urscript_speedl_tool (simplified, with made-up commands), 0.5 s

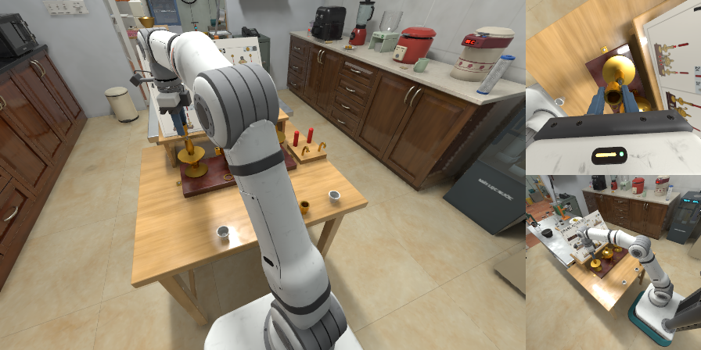R -253 331 571, 0 100 -1, -3 1 100, 29. Base. Head -23 43. Camera 550, 0 68 73, 100 0 0

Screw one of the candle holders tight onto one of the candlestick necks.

speedl(in_tool([0.001, 0.020, 0.014, 0.01, 0.00, -0.12]), a=5)
rq_move(255)
set_base([0.000, 0.000, 0.000])
set_head([0.00, 0.00])
